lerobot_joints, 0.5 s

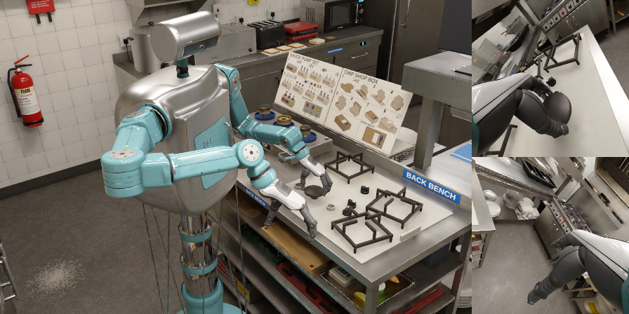R joints 106 63 -104 115 -115 65 -121, 492 -282 319, 0 0 -100, 100 0 0, 96, tips 15 -12 123, 21 106 124, 4 106 125. L joints -9 33 -10 122 15 -68 26, 374 278 75, 0 -1 -100, -100 1 0, 68, tips 15 -4 125, 21 -87 126, 3 -87 125. Torso joints 491. Base. Camera 817 -1127 1006, -43 77 -47, 89 46 -5
{"right_j1.pos": 106.5, "right_j2.pos": 62.6, "right_j3.pos": -104.0, "right_j4.pos": 114.5, "right_j5.pos": -115.1, "right_j6.pos": 64.7, "right_j7.pos": -121.1, "right_grip.pos": 100, "right_thumb_x.pos": 15.0, "right_thumb_y.pos": -12.0, "right_thumb_z.pos": 123.1, "right_index_x.pos": 21.2, "right_index_y.pos": 105.6, "right_index_z.pos": 124.3, "right_middle_x.pos": 4.1, "right_middle_y.pos": 106.3, "right_middle_z.pos": 125.3, "left_j1.pos": -8.6, "left_j2.pos": 32.8, "left_j3.pos": -10.2, "left_j4.pos": 121.9, "left_j5.pos": 15.3, "left_j6.pos": -68.3, "left_j7.pos": 26.0, "left_grip.pos": 71, "left_thumb_x.pos": 15.4, "left_thumb_y.pos": -4.0, "left_thumb_z.pos": 124.6, "left_index_x.pos": 20.9, "left_index_y.pos": -87.2, "left_index_z.pos": 125.6, "left_middle_x.pos": 3.4, "left_middle_y.pos": -87.3, "left_middle_z.pos": 125.4, "t1.pos": 491.5, "forward.pos": 0.0, "left.pos": 0.0, "turn_left.pos": 0.0}

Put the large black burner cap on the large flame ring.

{"right_j1.pos": 106.4, "right_j2.pos": 62.7, "right_j3.pos": -104.0, "right_j4.pos": 114.6, "right_j5.pos": -115.2, "right_j6.pos": 64.7, "right_j7.pos": -121.1, "right_grip.pos": 100, "right_thumb_x.pos": 15.0, "right_thumb_y.pos": -12.0, "right_thumb_z.pos": 123.1, "right_index_x.pos": 21.2, "right_index_y.pos": 105.6, "right_index_z.pos": 124.3, "right_middle_x.pos": 4.0, "right_middle_y.pos": 106.3, "right_middle_z.pos": 125.3, "left_j1.pos": -17.0, "left_j2.pos": 37.7, "left_j3.pos": 9.8, "left_j4.pos": 125.0, "left_j5.pos": 19.6, "left_j6.pos": -73.7, "left_j7.pos": 35.1, "left_grip.pos": 56, "left_thumb_x.pos": 16.2, "left_thumb_y.pos": -29.8, "left_thumb_z.pos": 122.5, "left_index_x.pos": 20.2, "left_index_y.pos": -70.5, "left_index_z.pos": 124.4, "left_middle_x.pos": 3.9, "left_middle_y.pos": -77.7, "left_middle_z.pos": 124.3, "t1.pos": 492.0, "forward.pos": 0.1, "left.pos": 0.0, "turn_left.pos": 0.0}
